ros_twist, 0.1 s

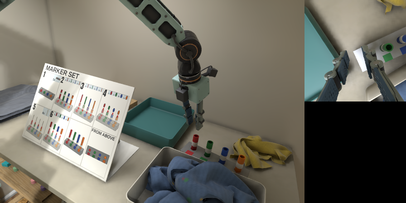R 584 -352 140, 32 -12 -94, -34 -94 0, 30. Base. Camera -10 -490 494, 80 41 -44, 48 -87 6

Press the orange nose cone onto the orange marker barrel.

twist: {linear: {x: 0.137, y: 0.194, z: 0.011}, angular: {x: 0.06, y: 0.05, z: -0.14}}
gripper: {position: 0.030}
cmd_vel: {linear: {x: 0.000, y: 0.000}, angular: {z: 0.00}}
